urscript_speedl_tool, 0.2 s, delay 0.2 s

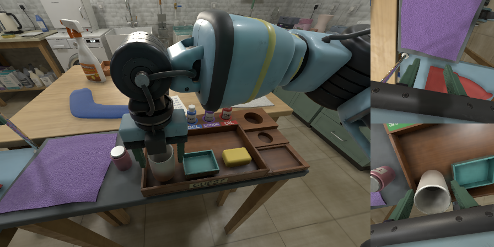R -54 274 182, 0 100 -1, 99 0 17, 74. L -388 187 189, 0 100 -1, 16 -1 -99, 49. Base. Head -9 42. Camera 336, 0 67 74, 100 0 0

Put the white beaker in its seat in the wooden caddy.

speedl(in_tool([0.000, 0.000, 0.000, 0.00, 0.00, 0.00]), a=5) # right
rq_move(93) # right
speedl(in_tool([0.000, 0.000, 0.000, 0.00, 0.00, 0.00]), a=5) # left
rq_move(142) # left
set_base([0.000, 0.000, 0.00])
set_head([0.00, 0.00])
